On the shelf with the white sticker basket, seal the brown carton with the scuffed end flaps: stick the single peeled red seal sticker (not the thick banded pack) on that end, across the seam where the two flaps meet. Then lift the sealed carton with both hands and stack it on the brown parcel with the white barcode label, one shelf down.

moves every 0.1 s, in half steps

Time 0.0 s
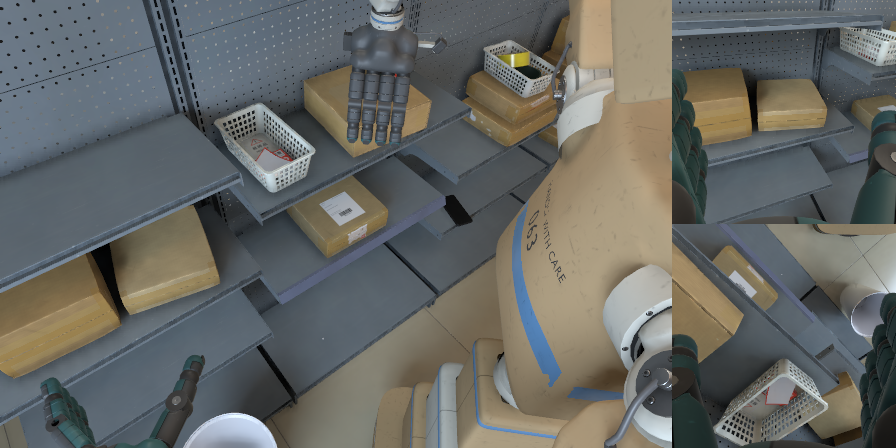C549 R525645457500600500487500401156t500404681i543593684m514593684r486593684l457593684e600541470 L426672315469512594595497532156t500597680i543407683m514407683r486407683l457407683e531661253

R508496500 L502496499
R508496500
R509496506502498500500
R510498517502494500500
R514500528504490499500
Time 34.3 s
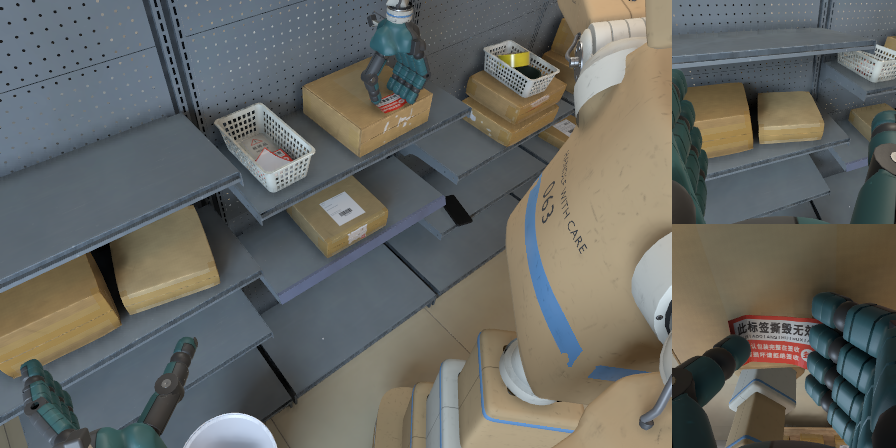C549 R539670510500599488585506552053t500455680i543534683m514534683r486534683l457534683e615584491 L426658316469512594595497532156t500597680i543407683m514407683r486407683l457407683e530646253

hold
R505496497487498503500t500505500i500498500m500498500r500498500l500498500
R505492497482498508500t500511498i500496499m500496499r500496499l500496499
R509492498481498512500t500517496i500493498m500493498r500493498l500493498
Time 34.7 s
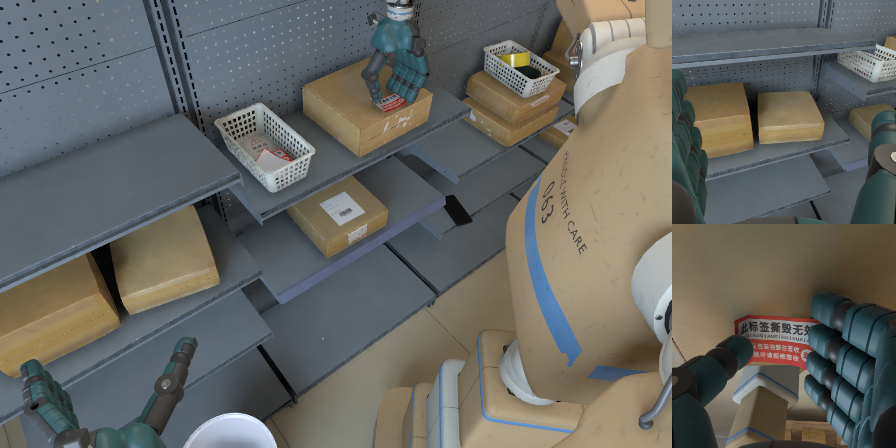C549 R539669510499599484585510552050t500457680i543533683m514533683r486533683l457533683e615584491 L426658316469512594595497532156t500597680i543407683m514407683r486407683l457407683e530646253

R512492501480498514500t500515496
R512492501480498516500
R513492499482498516500
R513492499485498517500t500501500i500499500m500499500r500499500l500499500
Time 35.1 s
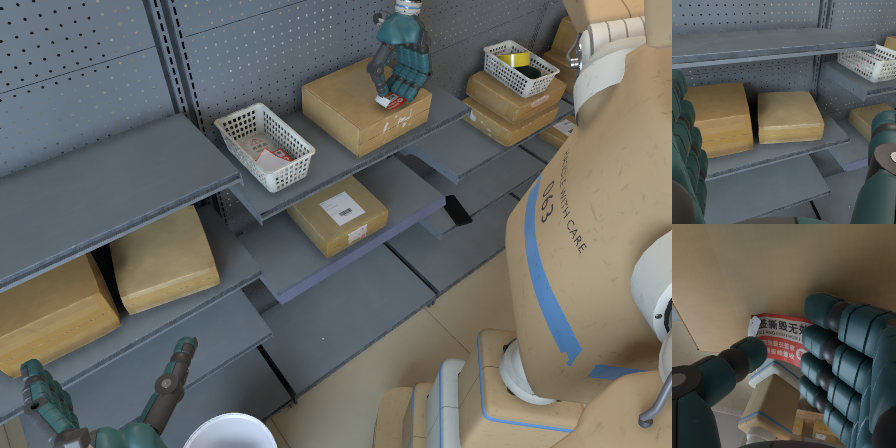C549 R540668511489595471583525550030t500471677i543527681m514527681r486527681l457527681e617581491 L426658316469512594595497532156t500597680i543407683m514407683r486407683l457407683e530646253

R513492499487498517500t500496501i500501501m500501501r500501501l500501501
R513492499487498517500t500493502i500503501m500503501r500503501l500503501
R513492499487498517500t500492502
R513494499488500516500t500493502i500503501m500503501r500503501l500503501
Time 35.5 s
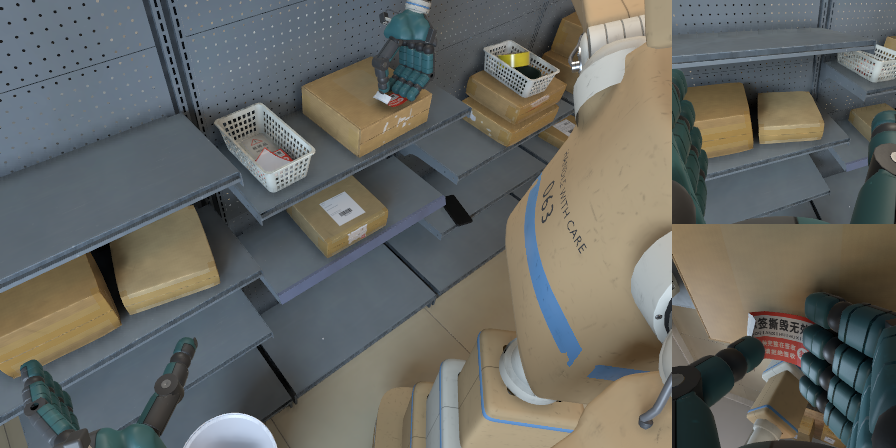C549 R541667512478590462578540548033t500468677i543528682m514528682r486528682l457528682e619579490 L426658315469512594595497532156t500597680i543407683m514407683r486407683l457407683e530646253

R511494499490500514500r500503501
R509494496494500509500t500499500i500501500m500501500r500501500l500501500
R507496496t500502499
Rt500504499
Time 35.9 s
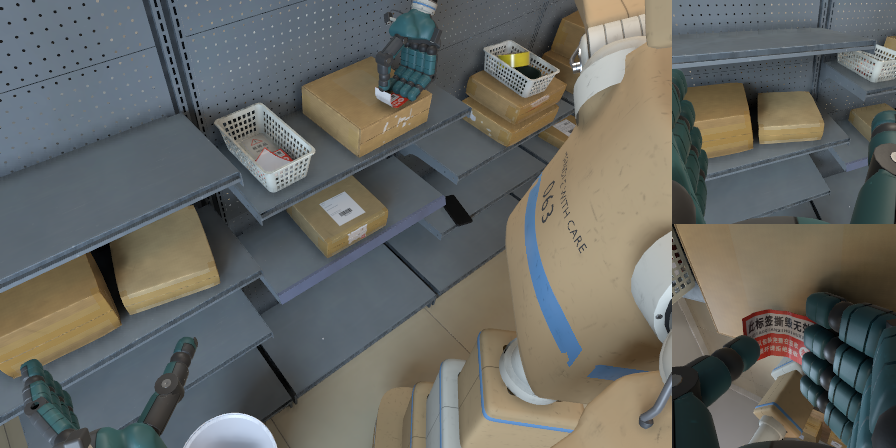C549 R541667512471585457575549546039t500464679i543529682m514529682r486529682l457529682e620579490 L426658316469512594595497532156t500597680i543407683m514407683r486407683l457407683e530646253

R506496493500500500500t500504499l500500501
Ri500500501m500500501r500500501
hold
R506494493t500501500
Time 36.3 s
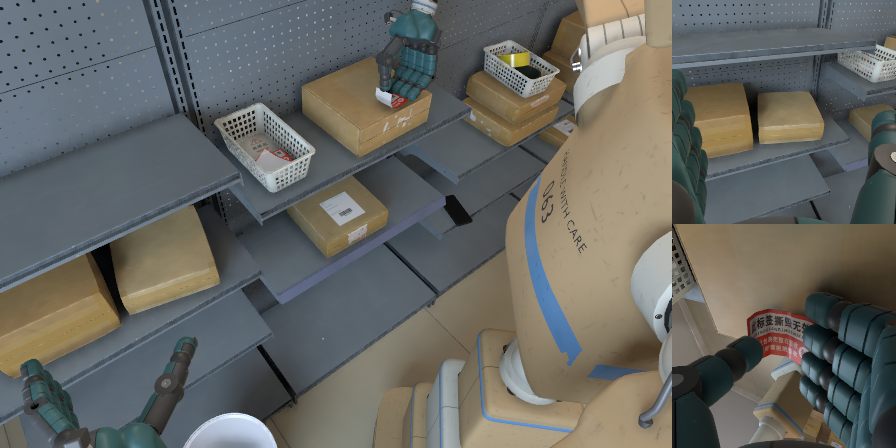C549 R542667512470585457575549546035t500467678i543528682m514528682r486528682l457528682e620579490 L426658316469512594595497532156t500597680i543407683m514407683r486407683l457407683e530646253

R504488493t500499500i500501500m500501500r500501500l500501500
R500480492t500497501i500502500m500502500r500502500l500502500
R495470488500500498500t500496501i500502500m500502500r500502500l500502500
R488460483501500494500t500496501i500502500r500502500
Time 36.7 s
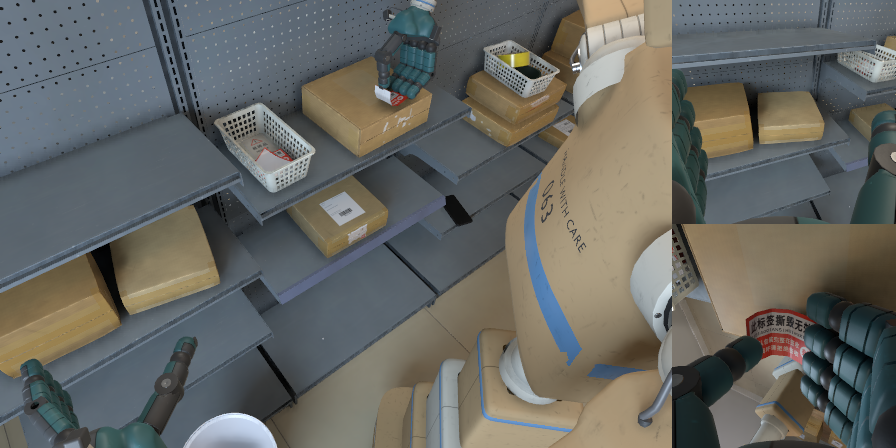C549 R541665512471585457575548545037t500467678i543529682m514529682r486529682l457529682e619576490 L426658316469512594595497532156t500597680i543407683m514407683r486407683l457407683e530646253

R483454479500500492500t500498500i500501500r500501500
R481456479500500494500t500501500i500499500m500499500r500499500l500499500
R491472487501500496500t500504500
R502486492t500505499i500498500m500498500r500498500l500498500
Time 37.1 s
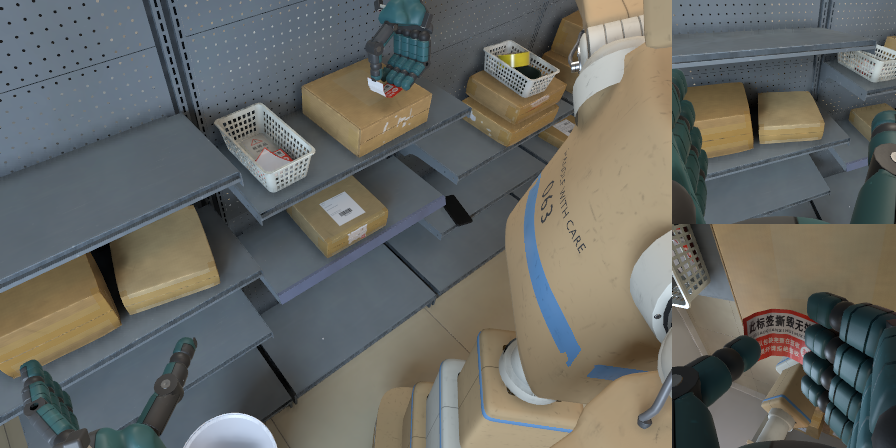C549 R535657509476587458577544546038t500465678i543529682m514529682r486529682l457529682e616572490 L426658315469512594595497532156t500597680i543407683m514407683r486407683l457407683e530646253

hold
Rt500501500
Rt500498500i500501500m500501500r500501500l500501500
Rt500495501i500502500m500502500r500502500l500502500
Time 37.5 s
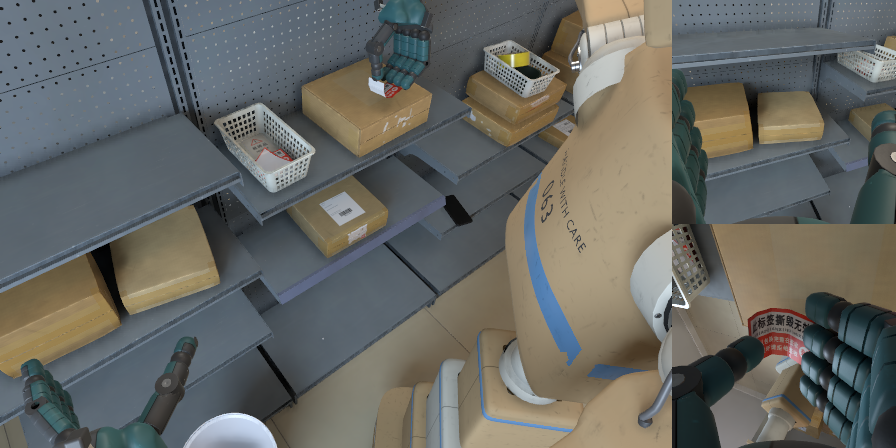C549 R536657509475587458577544546035t500468678i543528682m514528682r486528682l457528682e616572490 L426658316469512594595497532156t500597680i543407683m514407683r486407683l457407683e531646253

R506494491t500494501r500503500
R507492489i500502500m500502500l500502500
R509492490t500499500i500501500m500501500r500501500l500500499
Rt500504499i500498500m500498500r500498500l500498500
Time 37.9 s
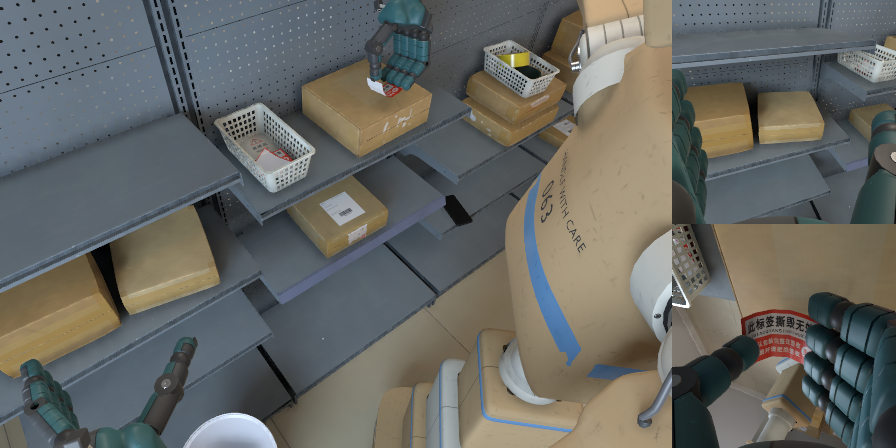C549 R535657509475587458577544546041t500463679i543531682m514531682r486531682l457531682e616571490 L426658316469512594595497532156t500597680i543407683m514407683r486407683l457407683e530646253

Rt500508498i500496499m500496499r500497499l500496499
Rt500508498r500496499
R510492494498502500500t500505499r500498500
R518488494488510497500t500501500i500501500m500501500r500501500l500501500
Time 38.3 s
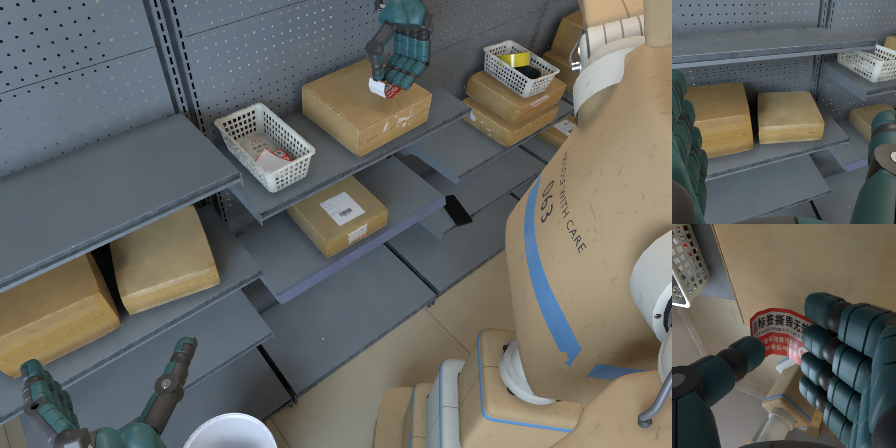C549 R536657509475587458577544545032t500469677i543528682m514528682r486528682l457528682e616571490 L426658316469512594595497532156t500597680i543407683m514407683r486407683l457407683e530646253

R528482497479520493500t500496501
R534480494470528488500t500494502i500503501m500503501r500503501l500503501
R540480489464532487500t500493502
R541482485458534487500t500495501
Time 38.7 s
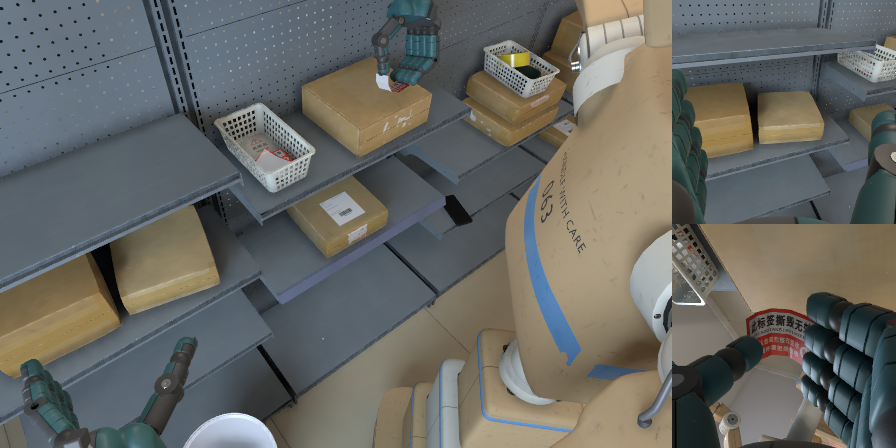C549 R541654509472579445587544519038t500466678i543530682m514530682r486530682l457530682e618575490 L426658316469512594595497532156t500597680i543407683m514407683r486407683l457407683e531646253

R540482481454536486500t500498500
R535484476452534486500t500501500
R533486473452532484500t500503499i500499500m500499500r500499500l500499500
R532488471451532484500t500504499
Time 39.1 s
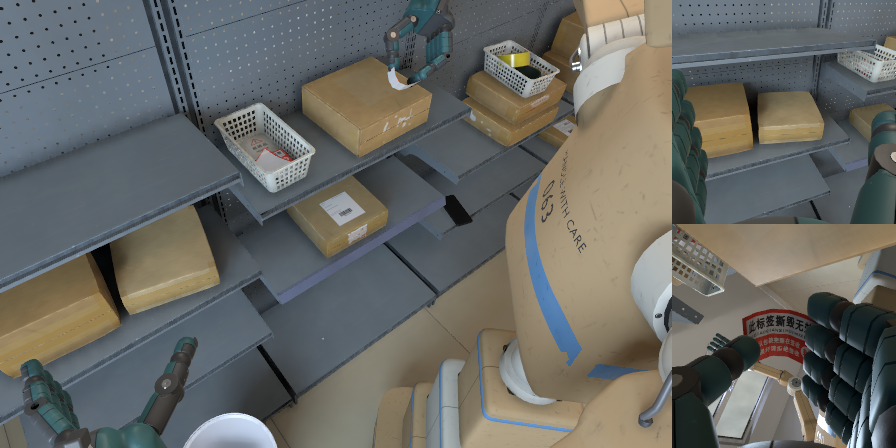C549 R548651505463560429592534481039t500465679i543530683m514530683r486530683l457530683e622583490 L426658316469512594595497532156t500597680i543407683m514407683r486407683l457407683e530646253

R530492470450530485500t500503499
R528494470448528485500
R524496471448528485500t500499500
R522500470448526485500
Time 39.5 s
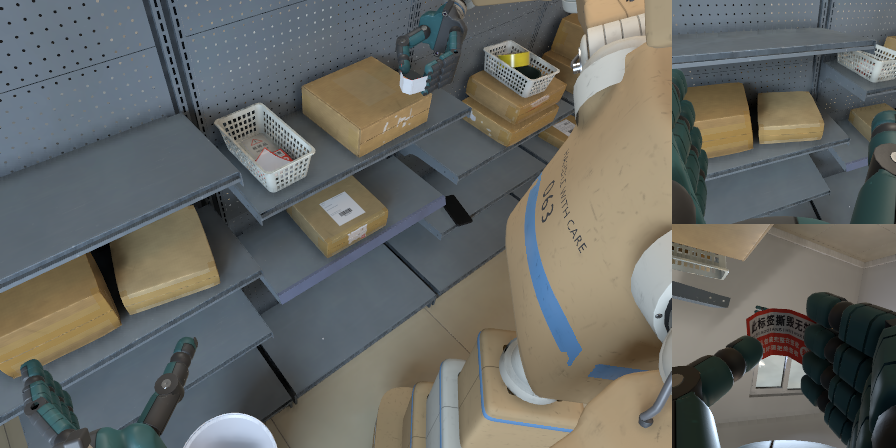C549 R553650500451536421587510451036t500467678i543529682m514529682r486529682l457529682e627591489 L426658316469512594595497532156t500597680i543407683m514407683r486407683l457407683e530646253

R522502470448524485500t500498501i500501500m500501500r500501500l500501500
R517502471447522483500
R517504473447522483500
R515506475446522485500t500499500
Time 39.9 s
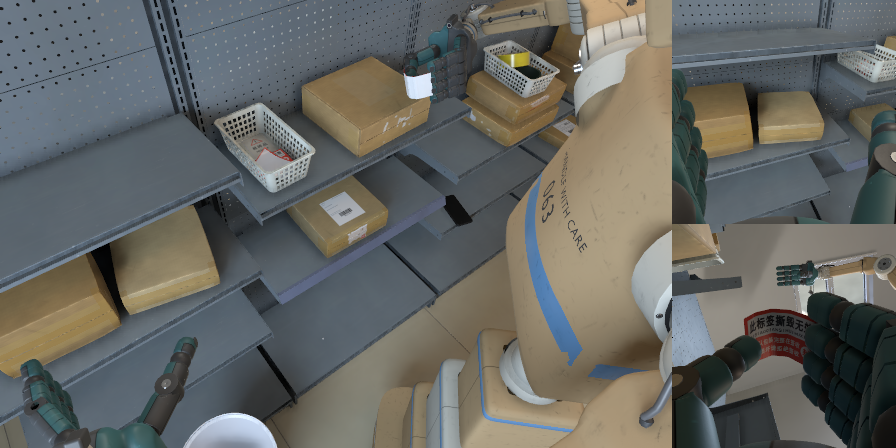C549 R556651494440512421575476439039t500465679i543530683m514530683r486530683l457530683e634601485 L426658316469512594595497532156t500597680i543407683m514407683r486407683l457407683e530646253

R515506475446520485500t500500499
R512506476447518483500t500501500i500499500m500499500r500499500l500499500
R512506478445518482500
R509506482444518484500t500501500
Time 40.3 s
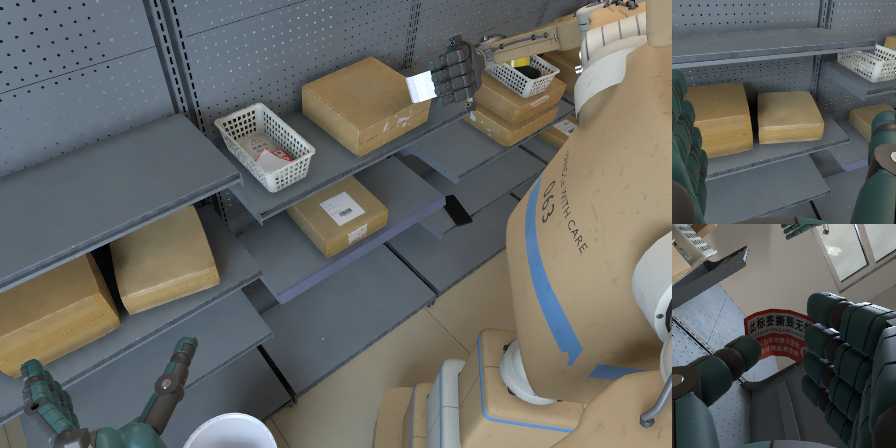C549 R558652490428489431561442446038t500465678i543529682m514529682r486529682l457529682e642610480 L426658316469512594595497532156t500597680i543407683m514407683r486407683l457407683e530646253

R508508483446516486500
R508508485446514486500
R507508487444514486500
R507508489444514486500t500499500i500501500m500501500r500501500l500501500
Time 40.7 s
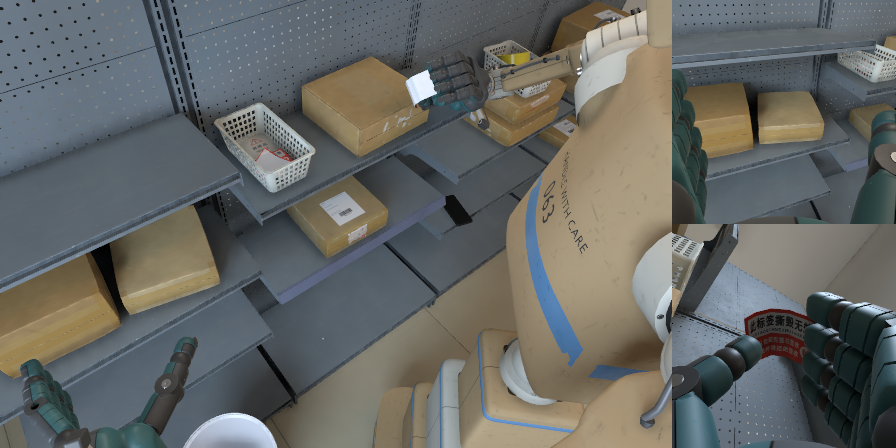C549 R559654488419472449548417470037t500466678i543529682m514529682r486529682l457529682e650617473 L426658316469512594595497532156t500597680i543407683m514407683r486407683l457407683e530646253

R508510492444514486500
R508510494443514488500
R505510495443512490500
R505512497443512490500t500501500
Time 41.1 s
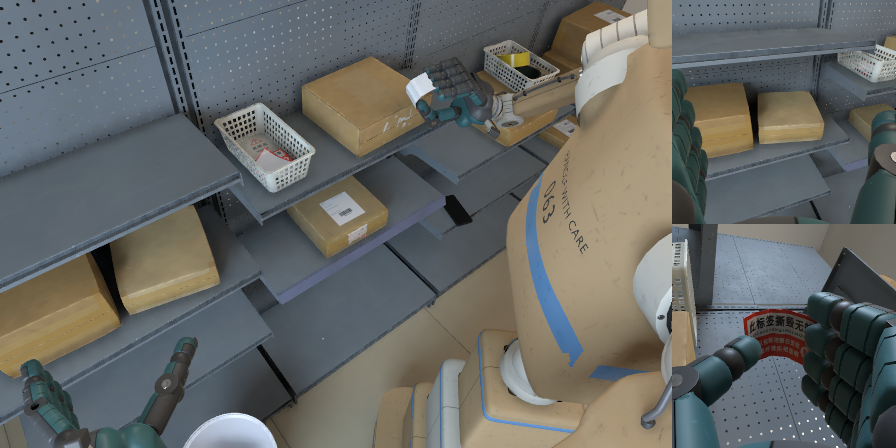C549 R560657487412462472538408505039t500465678i543530683m514530683r486530683l457530683e658622465 L426658316469512594595497532156t500597680i543407683m514407683r486407683l457407683e530646253

R506514500443512490500i500499500m500499500r500499500l500499500
R506516500442510492500
R506518501442510494500
R506520501442512494500
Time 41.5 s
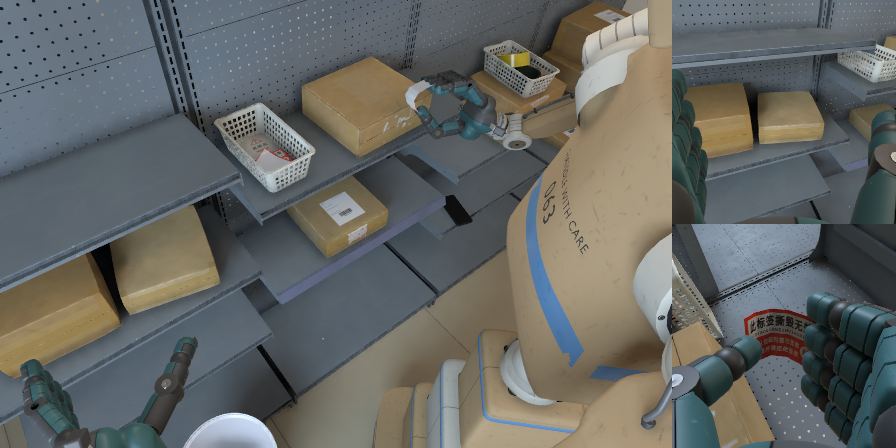C549 R560660488408461494534414538038t500466678i543529682m514529682r486529682l457529682e664625456 L426658316469512594595497532156t500597680i543407683m514407683r486407683l457407683e530646253

R506522501442512494500
R506526501442510494500t500499500i500501500m500501500r500501500l500501500
R506530501442508494500
R504534499442510494500
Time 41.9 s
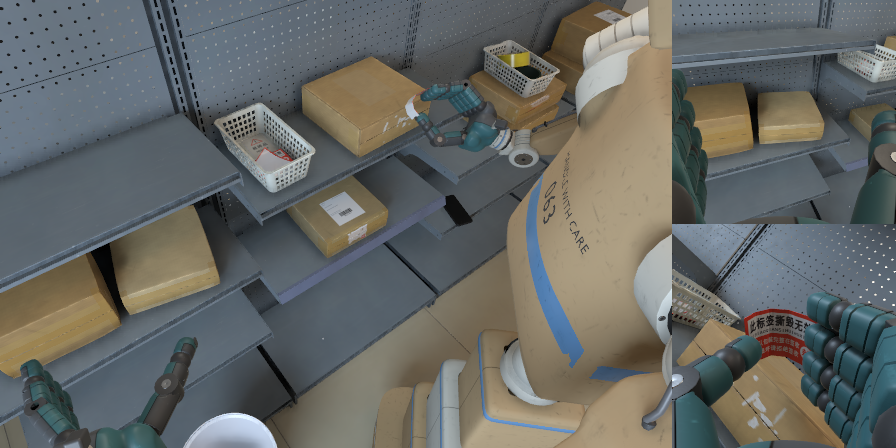C549 R561667489407470521535441573038t500466678i543530682m514530682r486530682l457530682e670626448 L426658316469512594595497532156t500597680i543407683m514407683r486407683l457407683e530646253

R503536497442510494500
R503538497446510493500
R503538497452508492500t500501500i500499500m500499500r500499500l500499500
R501538496459506492500
